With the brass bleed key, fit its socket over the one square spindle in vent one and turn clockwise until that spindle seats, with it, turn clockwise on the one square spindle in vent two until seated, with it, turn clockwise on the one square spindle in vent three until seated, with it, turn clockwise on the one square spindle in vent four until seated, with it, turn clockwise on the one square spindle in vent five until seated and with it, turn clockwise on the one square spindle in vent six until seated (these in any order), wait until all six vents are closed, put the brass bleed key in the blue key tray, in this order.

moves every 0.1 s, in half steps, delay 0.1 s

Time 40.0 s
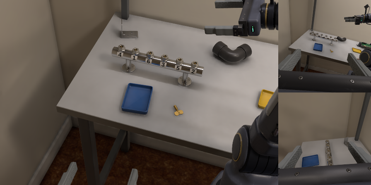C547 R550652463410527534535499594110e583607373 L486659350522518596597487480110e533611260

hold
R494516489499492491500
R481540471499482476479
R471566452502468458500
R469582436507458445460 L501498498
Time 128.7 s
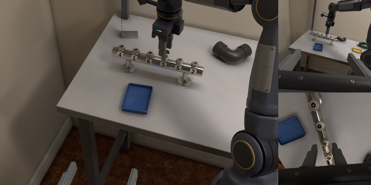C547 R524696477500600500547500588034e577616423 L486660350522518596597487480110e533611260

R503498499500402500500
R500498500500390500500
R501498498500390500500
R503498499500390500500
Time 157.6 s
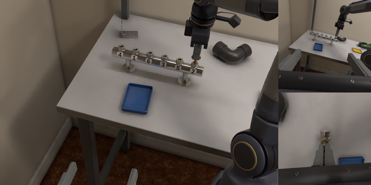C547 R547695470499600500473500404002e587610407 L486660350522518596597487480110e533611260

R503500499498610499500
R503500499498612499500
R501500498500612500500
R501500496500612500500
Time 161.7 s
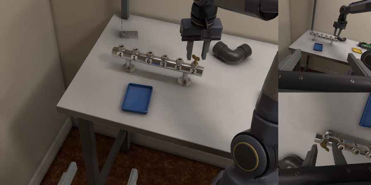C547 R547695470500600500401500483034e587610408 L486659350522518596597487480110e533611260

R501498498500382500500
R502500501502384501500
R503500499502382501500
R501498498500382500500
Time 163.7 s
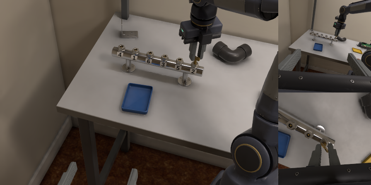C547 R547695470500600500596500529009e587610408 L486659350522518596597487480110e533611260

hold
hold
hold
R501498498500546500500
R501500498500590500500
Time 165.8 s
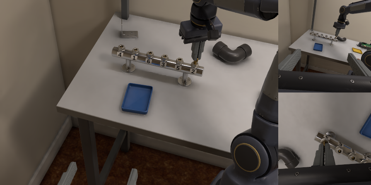C547 R547695470500600500402500482002e587610408 L486660350522518596597487480110e533611260

R503498499502616501500
R503498499499618502500
R503498499500616500500
R503498499500616500500
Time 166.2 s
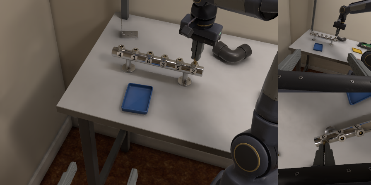C547 R547695470500600500420500560002e587610408 L486660350522518596597487480110e533611260

R503498499500616500500
R503498499500616500500
R503498499500618500500
R503498499500616500500
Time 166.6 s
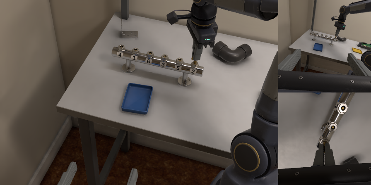C547 R547695470500600500488500599002e587610408 L486660350522518596597487480110e533611260

R503498499500618500500
R503498499501610498500
R503498499501572498500
hold
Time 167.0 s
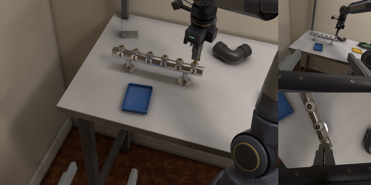C547 R547695470500600500561500579002e587610408 L486660350522518596597487480110e533611260

R503498499500504500500
hold
R503498499500500500532
hold
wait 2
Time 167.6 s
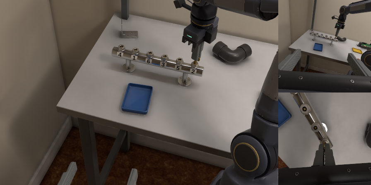C547 R547695470500600500565500576002e587610408 L486660350522518596597487480110e533611260

R501498498
hold
R501498498500492500500
R501498498500456500500
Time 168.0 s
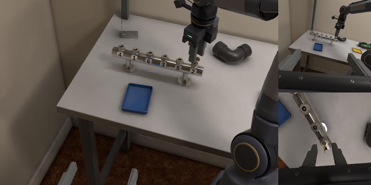C547 R547695470500600500565500576034e587610408 L486660350522518596597487480110e533611260

R501500498500416500500
R501500498500394500500
R501500498500390500500
R503498499500390500500
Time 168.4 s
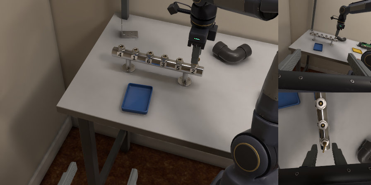C547 R547695470500600500521500598034e587610408 L486660350522518596597487480110e533611260

R503498499500390500500
R501498498500386500500
R501500498500386500500
R501500498500386500500
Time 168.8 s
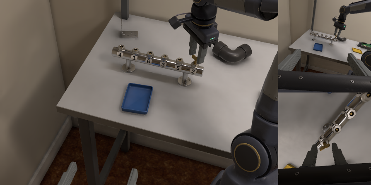C547 R547695470500600500447500585034e587610408 L486659350522518596597487480110e533611260

R503498499500390500500
R503498499500388500500
R503498499500388500500
R501500498500396500500
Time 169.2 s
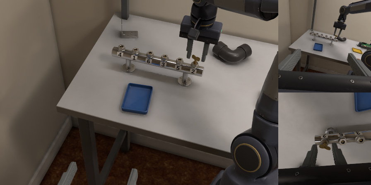C547 R547695470500600500402500522034e587610408 L486659350522518596597487480110e533611260

R501500498500410500466
R501500498500444500500
hold
hold
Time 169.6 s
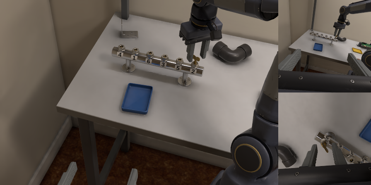C547 R547696469500600500408500461034e587610408 L486659350522518596597487480110e533611260

hold
hold
hold
hold
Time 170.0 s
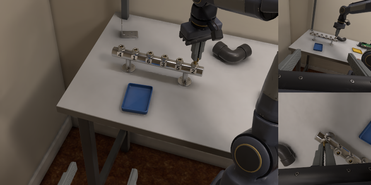C547 R547696469500600500408500460002e587610408 L486659350522518596597487480110e533611260

hold
hold
R500498500500536500500
R500498500500572500500
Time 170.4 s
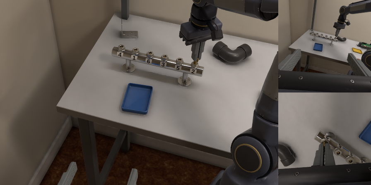C547 R547696469500600500408500462002e587610408 L486659350522518596597487480110e533611260

R502498501500588500500
R502498501502590501500
R502498501502590501500
R503498499502592501500
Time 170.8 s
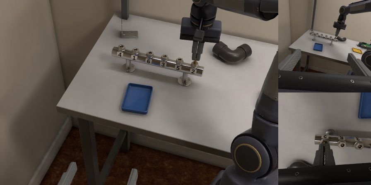C547 R547696469500600500402500522002e587610408 L486660350522518596597487480110e533611260

R503498499500592500500
R503498499500588500500
R503498499500576500500
R503498499500560500500
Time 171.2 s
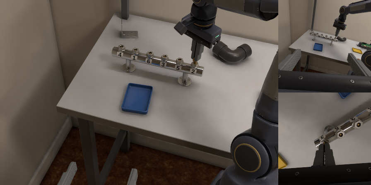C547 R547696469500600500435500576002e587610408 L486660350522518596597487480110e533611260

R503498499500540500500
R503498499501528498500
R503498499501524498500
R503498499500524500500
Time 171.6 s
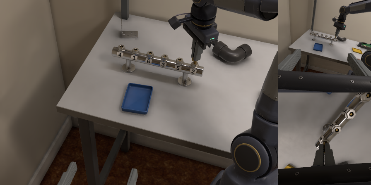C547 R547696469500600500458500591002e587610408 L486660350522518596597487480110e533611260

R503498499500522500500
R503498499500522500500
R503498499500496500500
hold
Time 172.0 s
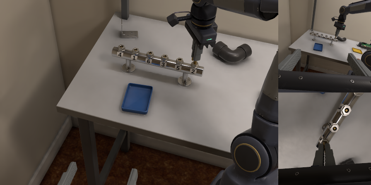C547 R547696470500600500470500595003e587610408 L486660350522518596597487480110e533611260

hold
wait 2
R501498498500494500500
R501494498500486500500
R501482498500488500500
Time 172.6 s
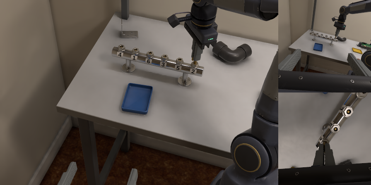C547 R547696470500600500463500593002e587610408 L486660350522518596597487480110e533611260

R497468497504498501500
R474458485509520510500
R443458471517540522500
R412472457527550541500
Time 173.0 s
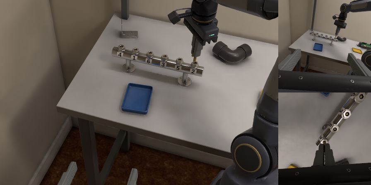C547 R545690469497600502463497593002e589610406 L486660350522518596597487480110e533611260

R394490452536546555500
R390508451538542562500
R397518455534536561500
R424522464522526547500
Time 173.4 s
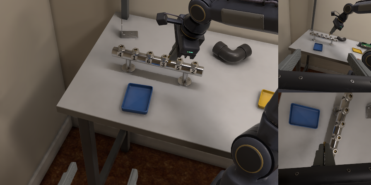C547 R525688460470591529501470595002e600610395 L486659350522518596597487480110e533611260

R454520475512514530500
R475516486506508517500
R480516490503506514500
R482514491503506514500
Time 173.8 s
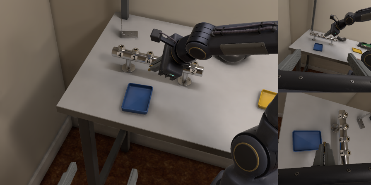C547 R513692454454577544522462590002e598609392 L486659350522518596597487480110e533611260

R483516489504506512500
R484516492504506512500
R482516491504506512500
R482516491504506512500
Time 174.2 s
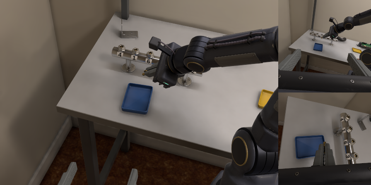C547 R509695452449572548529462588002e590607386 L486660350522518596597487480110e533611260

R483526489501508513500
R483542489498510516500
R482552491496512516500e420502512
R486554492496510511500e431504529
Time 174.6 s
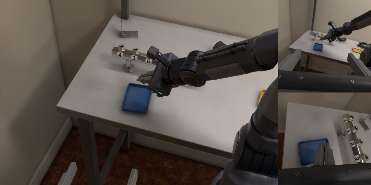C547 R506701450445566551538465586002e576606381 L486659350522518596597487480110e533611260

R493548495e450506540
R499534497499500502500
hold
hold
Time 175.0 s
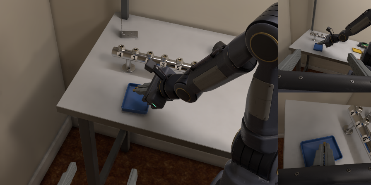C547 R503710449444564553543468584002e564606387 L486659350522518596597487480110e533611260

R503498499
hold
R503502499
R501506498
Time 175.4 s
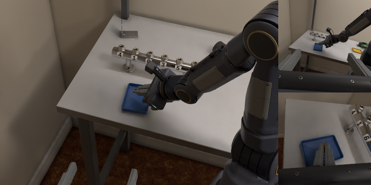C547 R503711449444564552543468585002e563607388 L486660350522518596597487480110e533611260

R500508500e496502516
R502510501
R503510499
R503510499e496502516
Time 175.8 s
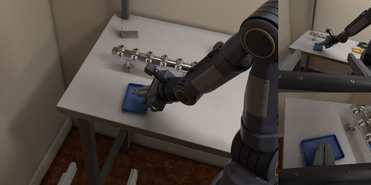C547 R503713449444564553543468584002e562607390 L486660350522518596597487480110e533611260

R503510499
R502510501
R502510501e480504501
R503510499e465506486
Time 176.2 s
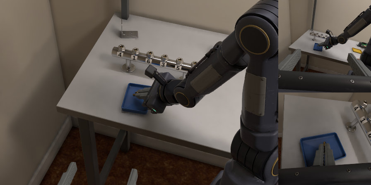C547 R503715449444564552543468585002e561608393 L486660350522518596597487480110e533611260

R501508498e465506480
Re479504488
R503498499
hold
